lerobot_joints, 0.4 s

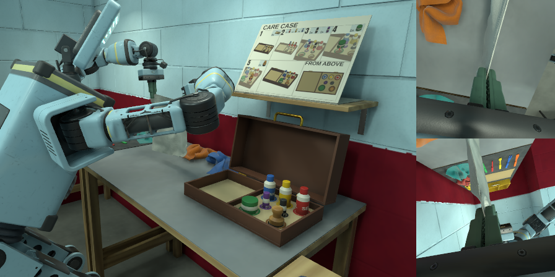R joints 136 51 -89 94 -31 59 125, 535 -120 320, 1 90 -44, -100 1 0, 2. L joints 156 25 -103 79 -55 92 -37, 538 113 312, 1 -13 -99, -100 0 -1, 2. Torso joints 350. Base. Camera -225 -1090 477, 66 71 -25, 74 -68 3
{"right_j1.pos": 136.1, "right_j2.pos": 51.2, "right_j3.pos": -88.7, "right_j4.pos": 94.1, "right_j5.pos": -31.1, "right_j6.pos": 58.5, "right_j7.pos": 125.4, "right_grip.pos": 2, "left_j1.pos": 156.3, "left_j2.pos": 25.1, "left_j3.pos": -102.9, "left_j4.pos": 79.4, "left_j5.pos": -55.1, "left_j6.pos": 92.3, "left_j7.pos": -36.8, "left_grip.pos": 2, "t1.pos": 350.1, "forward.pos": 0.0, "left.pos": 0.0, "turn_left.pos": 0.0}

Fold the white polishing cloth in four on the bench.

{"right_j1.pos": 134.9, "right_j2.pos": 51.9, "right_j3.pos": -88.1, "right_j4.pos": 94.6, "right_j5.pos": -30.3, "right_j6.pos": 57.7, "right_j7.pos": 124.3, "right_grip.pos": 0, "left_j1.pos": 157.0, "left_j2.pos": 24.1, "left_j3.pos": -103.4, "left_j4.pos": 78.4, "left_j5.pos": -55.7, "left_j6.pos": 93.7, "left_j7.pos": -37.2, "left_grip.pos": 0, "t1.pos": 350.2, "forward.pos": 0.0, "left.pos": 0.0, "turn_left.pos": 0.0}
